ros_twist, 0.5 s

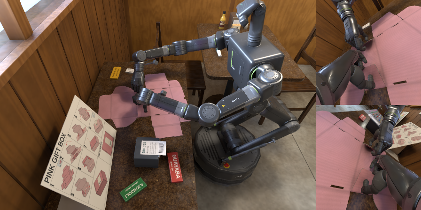R 646 -93 26, 2 9 -100, 20 98 9, 27, tips 18 18 107, 16 75 107, 6 44 74, -10 40 66, -22 39 60. L 646 33 27, 2 -9 -100, -20 98 -9, 27, tips 17 -18 107, 16 -75 108, 6 -44 75, -10 -40 66, -22 -39 60. Base. Camera 690 922 899, -10 -71 -70, -99 15 0

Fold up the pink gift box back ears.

right_twist: {linear: {x: 0.001, y: 0.002, z: -0.026}, angular: {x: -0.01, y: -0.01, z: 0.00}}
right_gripper: {position: 0.026}
right_thumb: {thumb_x: -0.002, thumb_y: 0.001, thumb_z: -0.001}
right_index: {index_x: 0.000, index_y: 0.000, index_z: 0.000}
right_middle: {middle_x: 0.000, middle_y: 0.000, middle_z: 0.000}
right_ring: {ring_x: 0.000, ring_y: 0.000, ring_z: 0.000}
right_little: {little_x: 0.000, little_y: 0.000, little_z: 0.000}
left_twist: {linear: {x: 0.000, y: -0.002, z: -0.026}, angular: {x: 0.00, y: 0.00, z: 0.01}}
left_gripper: {position: 0.026}
left_thumb: {thumb_x: 0.000, thumb_y: 0.000, thumb_z: 0.000}
left_index: {index_x: 0.000, index_y: 0.000, index_z: 0.000}
left_middle: {middle_x: 0.000, middle_y: 0.000, middle_z: 0.000}
left_ring: {ring_x: 0.000, ring_y: 0.000, ring_z: 0.000}
left_little: {little_x: 0.000, little_y: 0.000, little_z: 0.000}
cmd_vel: {linear: {x: 0.000, y: 0.000}, angular: {z: 0.000}}
